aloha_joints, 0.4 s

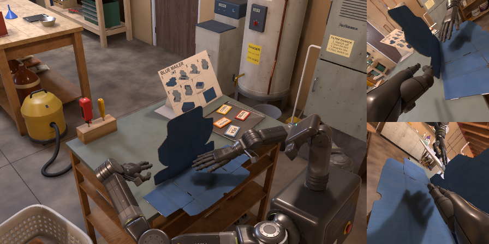R joints 86 50 -80 120 64 -44 18, 485 -54 876, 21 19 -96, 51 81 27, 30, tips 56 104 74, 27 144 97, 5 153 102, -18 145 98, -40 123 85. L joints 88 48 -59 65 111 -81 -55, 605 284 940, 6 -14 -99, -33 93 -15, 46, tips 53 -88 72, 27 -145 96, 4 -153 102, -9 -33 67, -23 -33 62. Torso joints 192. Base. Camera -188 827 1874, 59 -59 -55, -70 -71 2
[1.542, 0.837, -1.032, 1.127, 1.935, -1.417, -0.966, 0.47, 0.053, -0.088, 0.072, 0.027, -0.145, 0.096, 0.004, -0.153, 0.102, -0.009, -0.033, 0.067, -0.023, -0.033, 0.062, 1.499, 0.867, -1.400, 2.092, 1.125, -0.762, 0.316, 0.31, 0.056, 0.104, 0.074, 0.027, 0.144, 0.097, 0.005, 0.153, 0.102, -0.018, 0.145, 0.098, -0.040, 0.123, 0.085, 0.192, 0.000, 0.000, 0.000]

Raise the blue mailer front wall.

[1.355, 1.135, -0.949, 1.496, 2.027, -1.315, -0.892, 0.47, 0.053, -0.088, 0.072, 0.027, -0.146, 0.094, 0.004, -0.154, 0.101, -0.009, -0.033, 0.067, -0.022, -0.033, 0.062, 1.684, 0.764, -1.390, 1.902, 1.545, -0.987, -0.057, 0.31, 0.057, 0.104, 0.074, 0.027, 0.144, 0.097, 0.005, 0.154, 0.102, -0.018, 0.145, 0.098, -0.040, 0.124, 0.084, 0.192, 0.000, 0.000, 0.000]
